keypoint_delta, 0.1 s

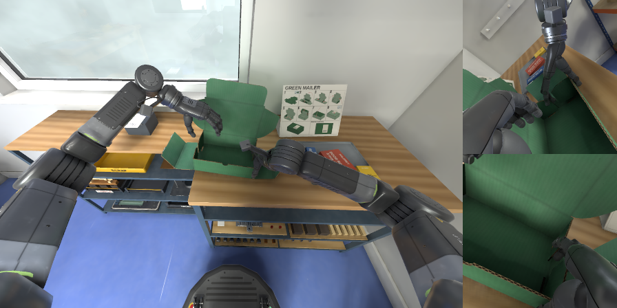R 74 471 347, -33 94 -4, 15 10 98, 81, tips 1 33 125, 20 137 103, 5 122 113, -12 131 104, -31 125 83. L -92 354 427, 18 98 6, -98 18 8, 78, tips 15 0 124, 21 -93 125, 4 -93 125, -12 -93 122, -28 -95 107. Base. Head 0 42. Camera 520, 0 74 68, 100 0 0

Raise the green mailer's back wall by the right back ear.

R500501501500499503499499494t500501500i493497501m506501500r500500500l500500500 L525517505472493502474515498t500500500i500500500m500500500r500500500l500500500
